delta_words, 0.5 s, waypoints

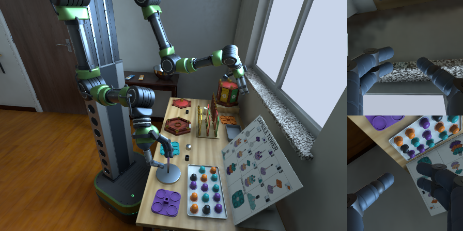R -20 471 461, 52 85 -8, 47 -21 86, 30, tips 0 -24 145, 12 23 146, -12 23 146. L 410 396 922, 47 86 -19, 38 0 93, 31, tips 0 24 146, 12 -23 147, -12 -23 147. Base. Camera 722, 1 53 85, 100 -3 0

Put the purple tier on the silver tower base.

R right 3 down 134 near 4 open 1t500500500i500500500m500500500 L down 113 open 1t500500500i500500500m500500500 B500500500
